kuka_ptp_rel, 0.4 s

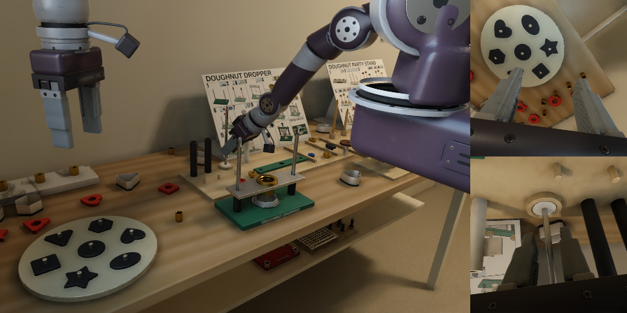R joints -16 83 19 42 -1 -4 1, 676 -10 76, 62 18 -77, -28 96 0, 29. L joints 40 38 11 89 0 42 0, 406 480 296, 0 1 -100, -64 77 0, 61. Torso joints 870. Base. Camera -151 608 480, 73 -57 -38, -60 -80 3

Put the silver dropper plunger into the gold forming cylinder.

R: PTP_REL {A1 0.03, A2 2.73, A3 -1.85, A4 -2.33, A5 -0.69, A6 1.47, A7 0.67}
L: PTP_REL {A1 -0.04, A2 0.07, A3 -0.03, A4 -0.09, A5 -0.02, A6 0.06, A7 0.05}
